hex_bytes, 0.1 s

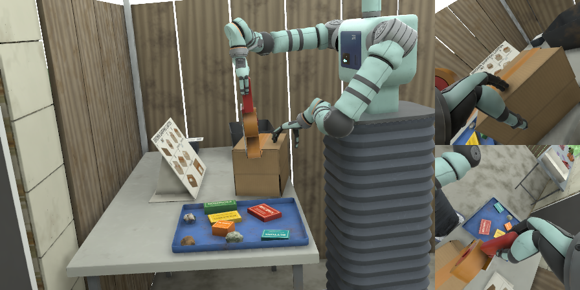R 82 217 1574, 7 91 42, -9 42 -90, 17, tips 12 24 104, 17 53 106, 4 54 105. L 237 466 1745, -21 95 23, 90 28 -34, 74, tips 13 4 105, 18 -82 106, 3 -83 105. Base. Camera 660, -2 25 97, 100 8 0

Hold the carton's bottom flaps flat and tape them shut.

7E78A78028F78267F5FAA8008008008008008008008008007FA8007FF80080080045F800800800800800800800800800800800800
